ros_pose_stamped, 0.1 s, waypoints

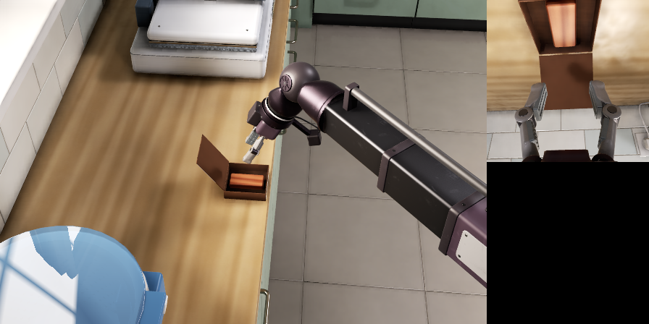R 596 572 108, 0 47 -88, -100 0 0, 42. Camera -392 467 1057, 71 8 -70, 10 -99 -2
pose: {position: {x: 0.5965, y: 0.5720, z: 0.1084}, orientation: {x: -0.685, y: 0.687, z: 0.173, w: 0.170}}
gripper: {position: 0.0418}

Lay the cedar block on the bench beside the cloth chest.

pose: {position: {x: 0.5973, y: 0.5716, z: 0.0813}, orientation: {x: -0.683, y: 0.686, z: 0.179, w: 0.173}}
